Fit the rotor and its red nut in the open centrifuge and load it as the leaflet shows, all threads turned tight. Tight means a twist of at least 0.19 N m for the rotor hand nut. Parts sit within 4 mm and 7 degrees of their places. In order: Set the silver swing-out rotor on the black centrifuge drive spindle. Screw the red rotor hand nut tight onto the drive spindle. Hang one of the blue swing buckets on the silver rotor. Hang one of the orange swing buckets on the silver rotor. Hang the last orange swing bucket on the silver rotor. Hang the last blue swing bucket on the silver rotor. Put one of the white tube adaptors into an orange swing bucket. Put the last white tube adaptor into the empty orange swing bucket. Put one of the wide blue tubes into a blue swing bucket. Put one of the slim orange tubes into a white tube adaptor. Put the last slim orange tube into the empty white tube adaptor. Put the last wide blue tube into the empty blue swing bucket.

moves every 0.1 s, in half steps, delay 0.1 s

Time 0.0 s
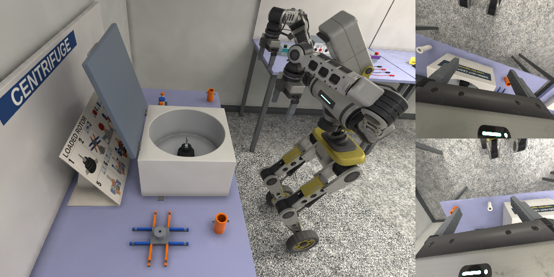C540 R580619529500600500519500402110e624579585 L581625439500600500519500402110e629583387

hold
R500494500 L500494500
R500480500e500482500 L500480500e500482500
R500466500e500464500 L500466500e500464500
R500460500e500456502 L500460500e500456500
R500466500e500462502 L500466500e500462498
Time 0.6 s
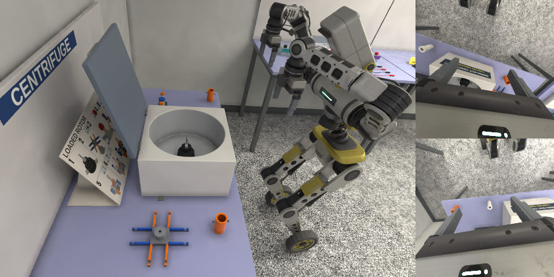C540 R580614529500600500519500402110e624575585 L581620439500600500519500402110e629579387

R500480500e500476502 L500478500e500476500
hold
L500500500
hold
hold
R500498500
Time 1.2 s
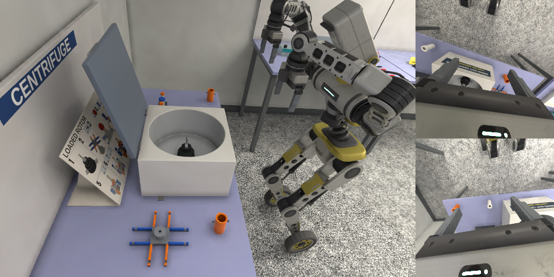C540 R580610529500600500519500402110e624570585 L581616439500600500519500402110e629574387

B506500501
B517500503
B530500506
B541500508
B551501510
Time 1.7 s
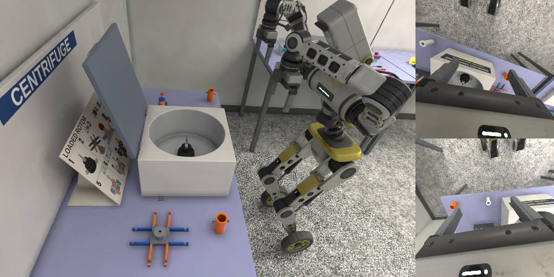C540 R571610527500600500520500402110e616570583 L573616437500600500521500402110e623574386

B558501511
B562501512
B564500513
B564500513
B562501512
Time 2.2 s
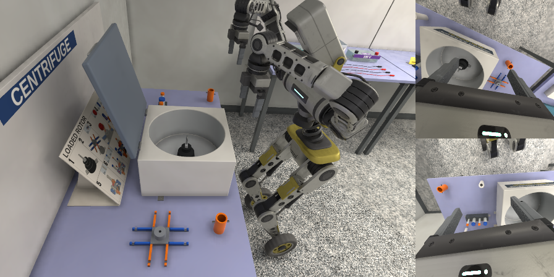C540 R537610515500600500525500403110e582570574 L543616425500600500525500403110e597574377

B557501511
B549501509
B540500508
B529500506
B517500504
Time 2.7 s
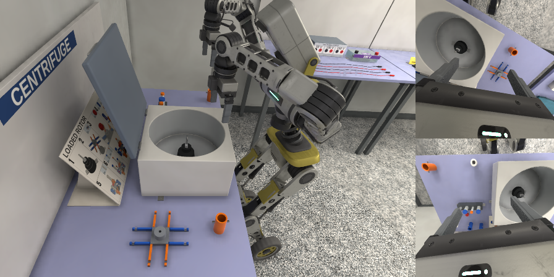C540 R508610504500600500528500404110e546570564 L517616414500600500529500404110e570574367

B508500502
B512500507
B523500515
B531501520
B527501517
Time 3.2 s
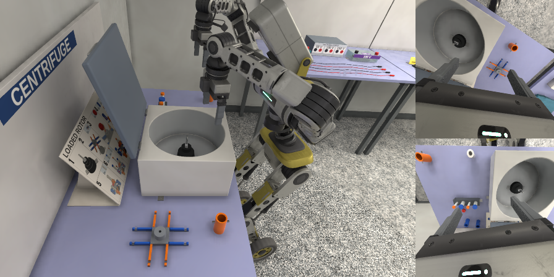C540 R500610499500600500531500405110e538570560 L512616410500600500532500405110e567574365

hold
hold
hold
hold
hold
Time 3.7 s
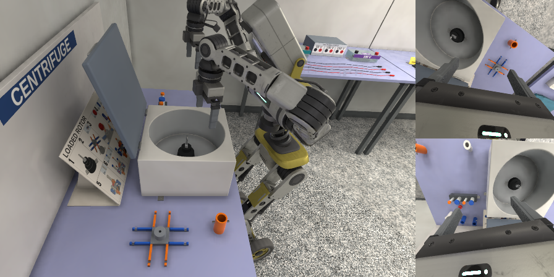C540 R495610495500600500533500406110e529570556 L508616406500600500534500406110e563574361

hold
hold
hold
R497500506500502500500
R492498513498506502500
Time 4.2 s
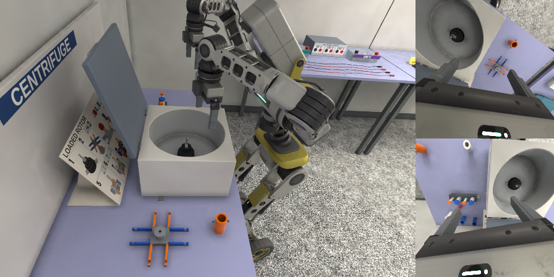C540 R494610495500600500533500406110e529570556 L508616406500600500534500406110e563574361

R486496522497510504500e512506514
R482496531497514506500e517506519
R478496541495518505500e520512524
R474498550493522505500e523518531
R471498558493524505500e524522533
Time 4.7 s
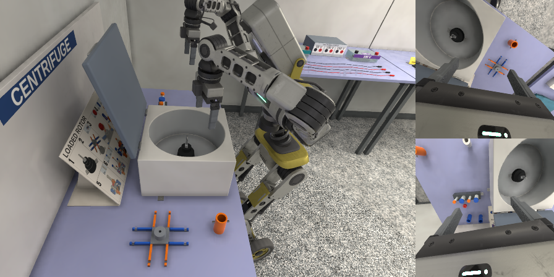C540 R490609503496600496521497402110e532572561 L508616406500600500534500406110e563574361

R470500566491528506500e526526535
R470506572489530506500e527532540
R472514576489530504500e525538539
R473522580489530502500e520542536
R473530580488530500500e520548536
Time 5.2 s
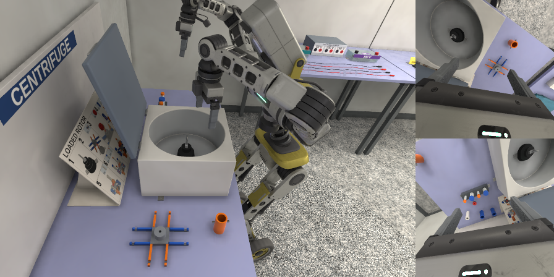C540 R482611522490599488495488401110e539580571 L508616406500600500534500406110e563574361

R474538576488530500500e516554535
R476548573488528498500e510560532
R476558565487526495500e507564530
R476566554487522494500e498566524
R476572542489520492500e489562516
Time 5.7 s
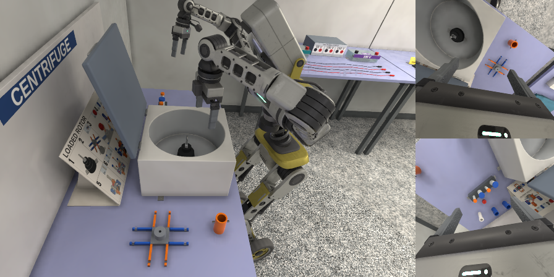C540 R474626543488597477467475409110e542600581 L508616406500600500534500406110e563574361

R476576528492516490500e484562511
R475578516494512491500e477560506
R473578503496508489500e467558500
R471576491498506489500e462552495
R471572480502502490500e459546490
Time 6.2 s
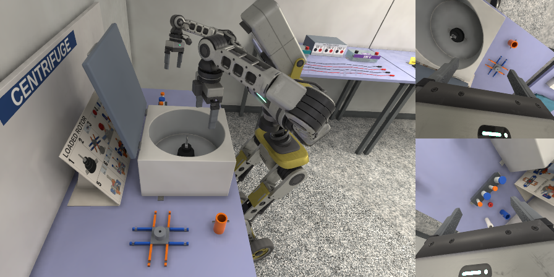C540 R468645546494596472456473414110e538613583 L508616406500600500534500406110e563574361

R470564474505500493500e456542484
R471556470507498493500e455532481 Le502498500
R471550468509496494500e455524479
R468542464511494496500e449516476
R472538464513494496500e452512473
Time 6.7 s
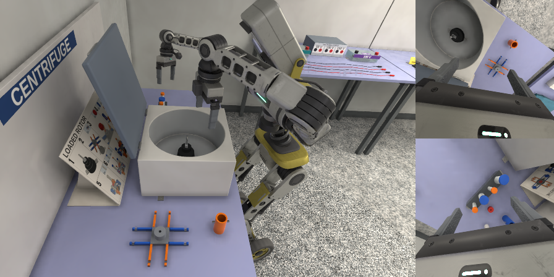C540 R460660539501598478456481412110e526623578 L508616406500600500534500406110e563574361

R475526469514494501500e462506477
R476520473514494501500e464498477
R478514478514494503500e468494478
R479510482514494503500e473492481
R483506485512496502500e475492481
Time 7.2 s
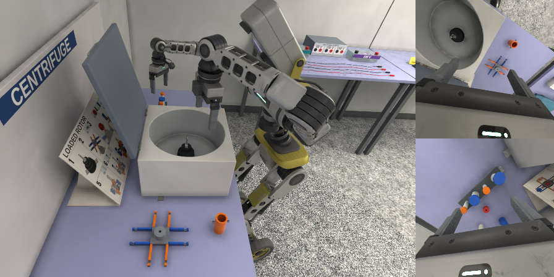C540 R453666531502600491461492408110e515624572 L508616406500600500534500406110e563574361

R484502487510496502500e479492484
R488502490510496502500e484492487
R491500494508498503500e489492494
R494500497
R496500499502500500500
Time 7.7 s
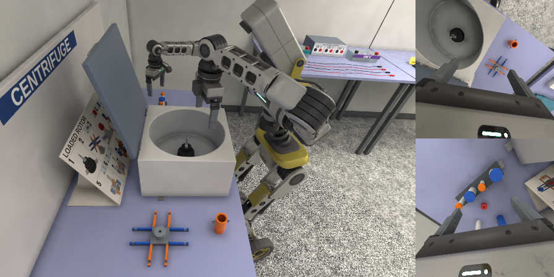C540 R450667528500600500464500407110e510622567 L508616406500600500534500406110e563574361

hold
hold
hold
R500490500 L494514491500498500460
R500482500 L488534477500496500500
R495492503500502500500 L479558461500492500500
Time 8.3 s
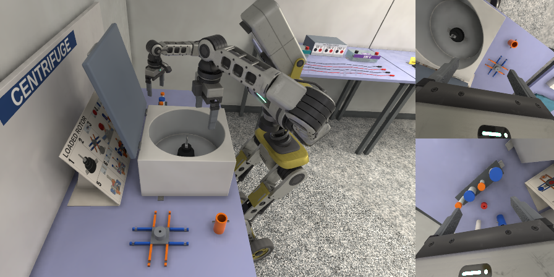C540 R449666529500600500464500407110e509621567 L507618405500600500535500406083e563576360

R486512510500506500460 L471576450500490500500
R472540519500510500460 L465584445500488500500
R462564528500516500460 L466586443500488500500e492536478
R457576535500520500486 L466586443500488500500
R455580536500520500500 L465586445500488500500
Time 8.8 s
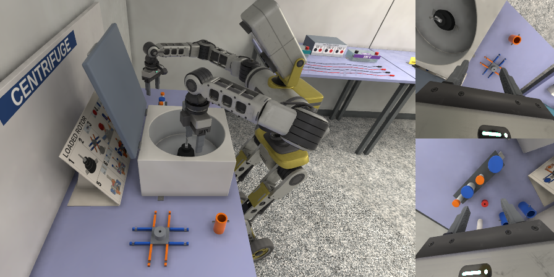C540 R444673532500600500457500410069e508623565 L500637392500600500543500410070e561584354

R455582534500518502500 L466586443500488500500
R455582532500518502500 L466586443500488502500
R464574528502518500500 L466586443500488502500
R472564519502514500500 L466586443500488500500e480538496
R484546511500510502500 L467586445500488500500
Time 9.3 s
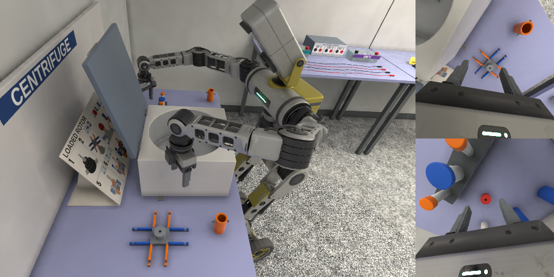C540 R432696542501600500440501420063e501631556 L490663375500600500554500416070e556598350

R493530505 L467586447498490502500
R497514504 L467588445498490502500
L467588447500488500500
L472582454500488500500
L477574461500490502500
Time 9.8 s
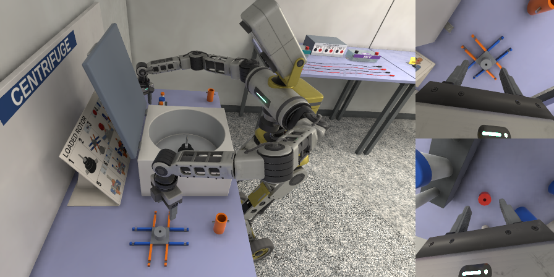C540 R430702543500600500438500422063e500633555 L482684362501600500562500421070e550609351

L484554475500494502500
L492534488
L496516497
hold
hold
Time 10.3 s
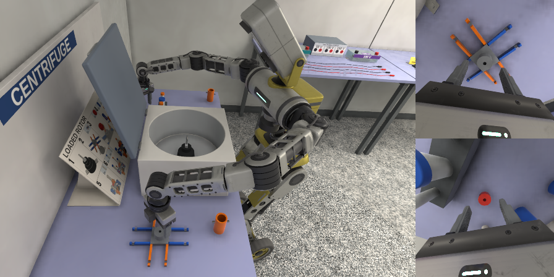C540 R430701543500600500438500422063e500633555 L478697356500600500565500424070e546618354

hold
hold
L500512500
L500526500
L500540498
L498546498
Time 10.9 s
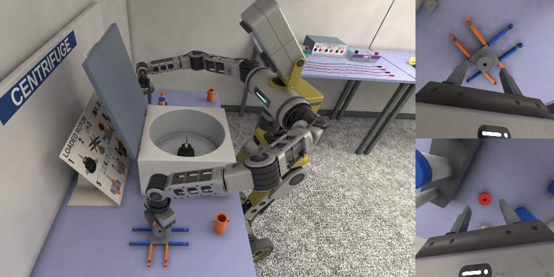C540 R430701543500600500438500422063e500633555 L478700356500600500565500424070e546620354

L498540500
L500526500
L500512500
hold
hold
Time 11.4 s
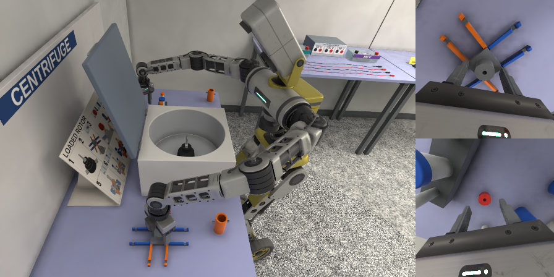C540 R430701543500600500438500422063e500633555 L478709356500600500565500424070e544625356

L500500498500498500460
hold
L500500500500500500500
hold
L500498500
L500484500500498500500e498484500
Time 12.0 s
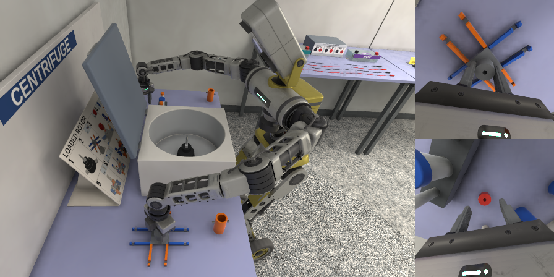C540 R430701543500600500438500422063e500633555 L478709356500600500566500425039e544625356

L500464500500492500500
L498430502500486500500
L500404500500482500500
L500390500500480500500
L502390502500478500500
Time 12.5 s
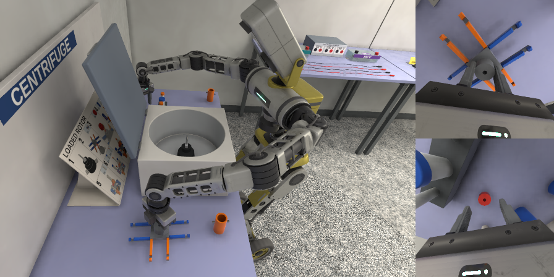C540 R430701543500600500438500422063e500633555 L478696356500600500572500431039e546617354

L501392508500476500500
L503394517500474500500e511444504
L505398527500470500500e511444508
L507404540500468500500e510446512
L508418554500466500500e508452514
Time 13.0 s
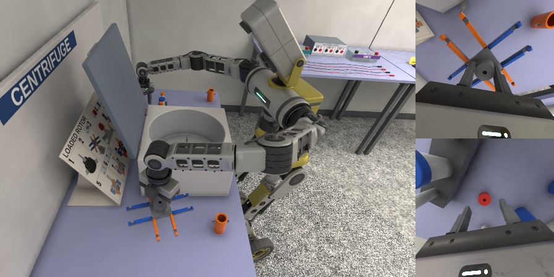C540 R430702543500600500438500422063e500633555 L479667359500600500587500451039e550602354

L510434565500464500500e505458515
R500500500 L512450576500464500500e503464517
L515464582500464500500e500466520
L518478591502464500500e498468522
L517486595502464500500e493470527
